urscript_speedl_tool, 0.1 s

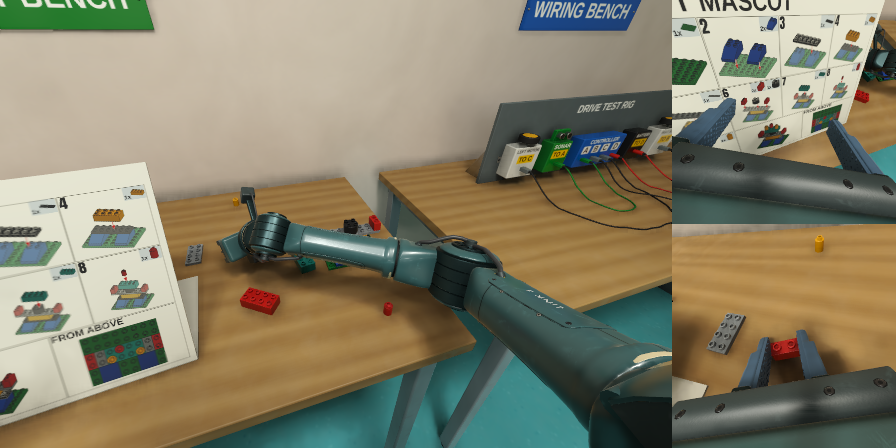R -224 392 496, -56 56 61, 73 0 68, 30. L -442 207 132, 10 57 81, 99 1 -13, 110. Base. Camera 415, 0 57 82, 100 0 0

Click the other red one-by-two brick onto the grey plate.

speedl(in_tool([0.046, 0.000, -0.031, 0.00, 0.00, 0.00]), a=5) # right
rq_move(254) # right
speedl(in_tool([0.000, 0.000, 0.000, 0.00, 0.00, 0.00]), a=5) # left
rq_move(0) # left
set_base([0.000, 0.000, 0.00])
